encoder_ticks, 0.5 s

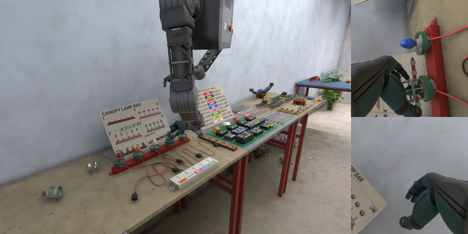R joints -35 82 -37 134 -71 -55 122, 318 -272 326, 57 10 -82, 80 15 58, 42, tips 15 18 124, 24 75 126, 6 75 125, -10 40 66. L joints -7 11 -79 74 100 55 -138, 222 -52 84, 73 32 -61, -43 90 -3, 46, tips 15 -5 125, 15 -89 126, 6 -43 74, -10 -40 65. Torso joints 670. Base. Camera -251 978 588, 37 -87 -32, -92 -38 -2
1646,2981,1631,3578,1242,1421,3440,42,15,18,124,24,75,126,6,75,125,-10,40,66,1967,2170,1147,2892,3190,2678,479,46,15,-5,125,15,-89,126,6,-43,74,-10,-40,65,670,0,0,2048

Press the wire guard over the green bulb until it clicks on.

1647,2979,1630,3577,1242,1422,3439,42,15,18,124,24,75,126,6,75,125,-10,40,66,1925,2217,1263,3128,3544,2649,348,47,15,-5,124,15,-89,126,6,-43,75,-10,-41,65,671,0,0,2048
